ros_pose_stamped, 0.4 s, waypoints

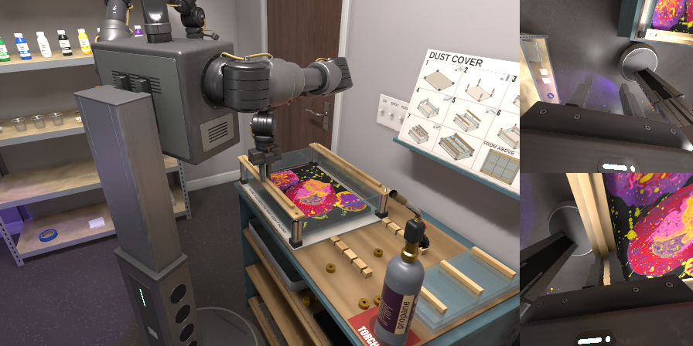R 334 -110 987, 0 0 -100, 87 -49 0, 11. L 452 301 1304, 0 0 -100, -60 -80 0, 50. Base. Camera -517 -740 1588, 70 54 -48, 60 -80 -3
right_pose: {position: {x: 0.3340, y: -0.1104, z: 0.9866}, orientation: {x: 0.863, y: 0.505, z: -0.001, w: 0.000}}
right_gripper: {position: 0.0112}
left_pose: {position: {x: 0.4518, y: 0.3009, z: 1.3040}, orientation: {x: -0.949, y: 0.315, z: 0.000, w: 0.000}}
left_gripper: {position: 0.0500}
base: {forward: 0.0000, left: 0.0000, turn_left: 0.000}

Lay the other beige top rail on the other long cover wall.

right_pose: {position: {x: 0.3333, y: -0.1106, z: 0.9845}, orientation: {x: 0.864, y: 0.504, z: 0.000, w: -0.001}}
right_gripper: {position: 0.0062}
left_pose: {position: {x: 0.4516, y: 0.3009, z: 1.3040}, orientation: {x: -0.949, y: 0.315, z: 0.000, w: 0.000}}
